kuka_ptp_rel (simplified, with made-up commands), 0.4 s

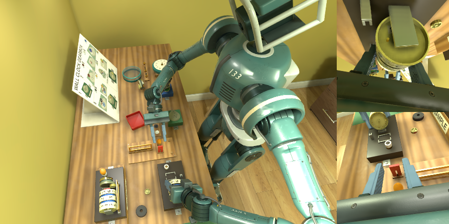R joints 33 29 -58 106 -99 49 -43, 378 62 90, -1 87 -50, 100 1 0, 36. L joints -6 82 -24 118 -67 37 87, 348 256 70, 23 -68 -70, 95 0 31, 57. Torso joints 464. Base. Camera 448 543 912, -13 -60 -79, -98 18 2

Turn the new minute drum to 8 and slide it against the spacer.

L: PTP_REL {A1 0.06, A2 -0.06, A3 -0.01, A4 -0.01, A5 -0.09, A6 0.01, A7 0.03}
L: GRIP(72.1)
